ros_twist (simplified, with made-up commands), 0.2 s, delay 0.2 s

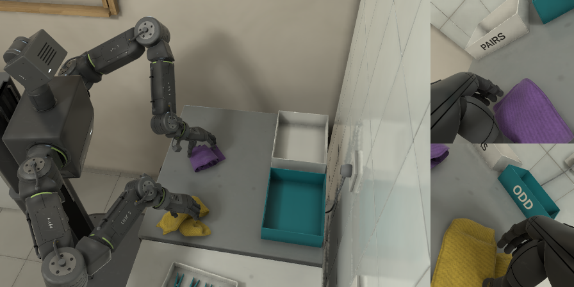R 444 -198 48, 4 1 -100, 98 19 4, 44, tips 12 11 104, 18 67 105, 3 68 106, -10 68 102, -23 70 92. L 488 54 48, 4 2 -100, -92 -38 -4, 79, tips 12 7 104, 18 -85 105, 3 -85 105, -11 -85 103, -23 -85 87. Base. Camera 617 -898 1160, -5 66 -75, 100 1 -6

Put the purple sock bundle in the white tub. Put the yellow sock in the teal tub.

right_twist: {linear: {x: 0.000, y: 0.001, z: -0.044}, angular: {x: 0.00, y: 0.00, z: 0.00}}
right_gripper: {position: 0.042}
right_thumb: {thumb_x: 0.002, thumb_y: 0.016, thumb_z: 0.000}
right_index: {index_x: 0.000, index_y: -0.005, index_z: 0.000}
right_middle: {middle_x: 0.000, middle_y: -0.008, middle_z: 0.000}
right_ring: {ring_x: 0.000, ring_y: -0.021, ring_z: 0.000}
right_little: {little_x: -0.001, little_y: -0.019, little_z: 0.000}
left_twist: {linear: {x: 0.001, y: 0.001, z: -0.077}, angular: {x: 0.00, y: 0.00, z: 0.00}}
left_gripper: {position: 0.081}
left_thumb: {thumb_x: -0.002, thumb_y: -0.011, thumb_z: 0.006}
left_index: {index_x: 0.000, index_y: 0.012, index_z: 0.005}
left_middle: {middle_x: 0.000, middle_y: 0.012, middle_z: 0.001}
left_ring: {ring_x: -0.001, ring_y: 0.015, ring_z: 0.000}
left_little: {little_x: 0.000, little_y: 0.014, little_z: 0.010}
cmd_vel: {linear: {x: 0.000, y: 0.000}, angular: {z: 0.00}}
